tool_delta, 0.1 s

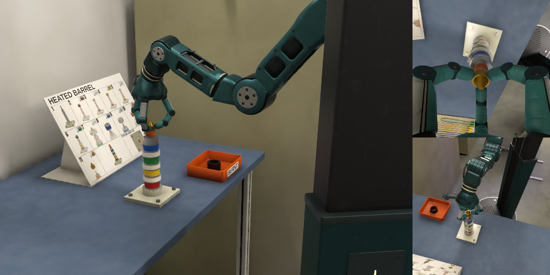R -155 446 1396, 0 100 0, 74 0 -67, 23, tips 0 -21 137, 17 10 137, -17 10 137. Base. Camera 652, 0 32 95, 100 0 0

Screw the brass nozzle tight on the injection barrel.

R500500500500500537483t500507495i491495493m509495493 B500500500
